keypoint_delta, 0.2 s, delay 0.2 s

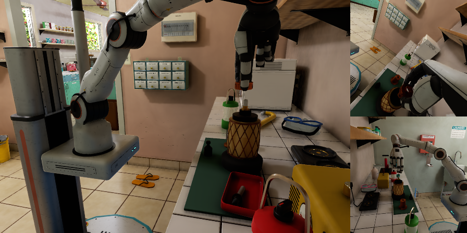R 193 71 621, 2 100 3, 26 -3 97, 39, tips 21 35 176, 34 95 178, 9 96 178, -14 60 80, -31 59 73. Base. Camera 342, 0 27 96, 100 1 0

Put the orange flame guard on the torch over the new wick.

R510518509505500515496500487t502516496i499491498m500492497r500500500l501500500 B500500500
